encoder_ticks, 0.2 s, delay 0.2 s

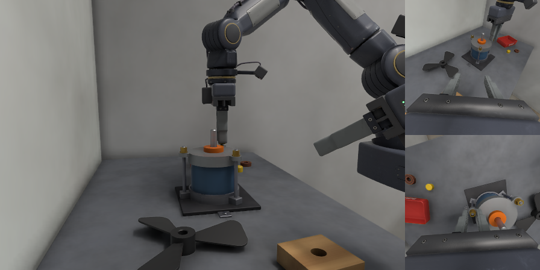R joints 25 29 17 97 -34 57 -148, 466 -326 126, 0 0 -100, 39 92 0, 20. L joints 22 43 41 123 -42 -7 -23, 443 -36 157, 35 -77 -53, -91 -41 0, 56. Torso joints 487. Base. Camera 790 266 235, -42 -90 -15, -91 42 -1
2336,2376,2244,3151,1662,2692,367,20,2293,2540,2511,3449,1570,1969,1786,56,487,0,0,2048

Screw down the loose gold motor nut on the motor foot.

2294,2372,2190,3152,1688,2678,613,0,2293,2541,2511,3449,1570,1970,1786,56,487,0,0,2048
